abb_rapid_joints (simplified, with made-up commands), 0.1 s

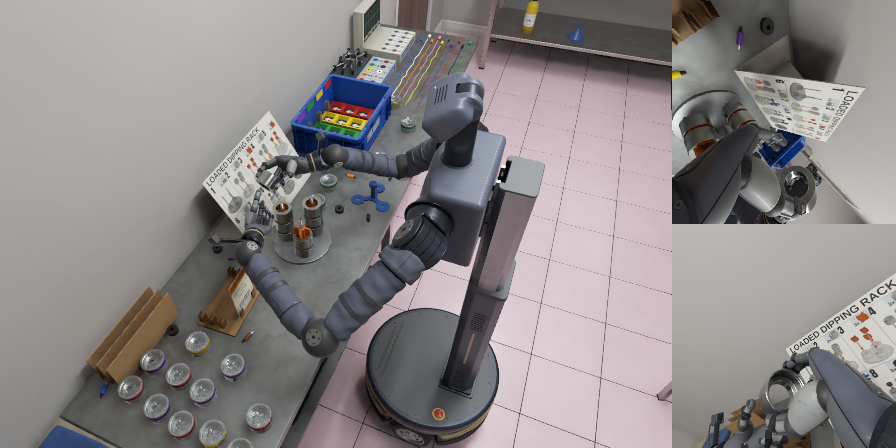R joints 35 16 -39 111 18 -44 103, 584 67 299, 25 96 -16, 97 -25 2, 56, tips 15 11 124, 23 81 125, 6 82 125, -10 43 56, -22 42 51. L joints 40 47 -40 94 121 -45 104, 594 120 264, 20 -89 41, -31 34 89, 79, tips 16 0 124, 24 -94 125, 6 -94 126, -10 -40 66, -21 -39 59. Torso joints 724. Base. Camera -82 981 1305, 30 -61 -74, -92 -40 -4
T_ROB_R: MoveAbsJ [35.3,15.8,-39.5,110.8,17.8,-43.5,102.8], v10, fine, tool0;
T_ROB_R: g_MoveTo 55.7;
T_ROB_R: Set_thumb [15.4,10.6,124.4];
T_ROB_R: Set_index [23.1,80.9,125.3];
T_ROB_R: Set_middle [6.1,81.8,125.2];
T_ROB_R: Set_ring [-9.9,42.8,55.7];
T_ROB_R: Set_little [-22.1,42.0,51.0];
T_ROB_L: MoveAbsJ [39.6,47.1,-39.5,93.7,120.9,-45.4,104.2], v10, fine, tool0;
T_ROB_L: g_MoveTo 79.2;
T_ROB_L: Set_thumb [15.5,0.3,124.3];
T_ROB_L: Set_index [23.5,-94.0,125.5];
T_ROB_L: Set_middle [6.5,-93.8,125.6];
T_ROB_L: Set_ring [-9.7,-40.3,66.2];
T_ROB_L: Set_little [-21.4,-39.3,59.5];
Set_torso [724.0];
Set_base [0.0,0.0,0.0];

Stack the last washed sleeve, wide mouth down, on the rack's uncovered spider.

T_ROB_R: MoveAbsJ [35.2,15.9,-39.4,111.0,17.7,-43.6,102.8], v30, fine, tool0;
T_ROB_R: g_MoveTo 40.9;
T_ROB_R: Set_thumb [18.8,43.2,117.5];
T_ROB_R: Set_index [22.7,65.3,122.7];
T_ROB_R: Set_middle [5.3,64.1,121.1];
T_ROB_R: Set_ring [-10.1,42.2,56.2];
T_ROB_R: Set_little [-21.7,42.0,51.1];
T_ROB_L: MoveAbsJ [36.9,46.2,-37.1,93.4,125.2,-44.4,105.0], v150, fine, tool0;
T_ROB_L: g_MoveTo 79.3;
T_ROB_L: Set_thumb [14.8,0.6,124.5];
T_ROB_L: Set_index [23.5,-94.2,125.5];
T_ROB_L: Set_middle [6.4,-93.9,125.6];
T_ROB_L: Set_ring [-9.8,-40.4,66.5];
T_ROB_L: Set_little [-21.2,-39.3,59.4];
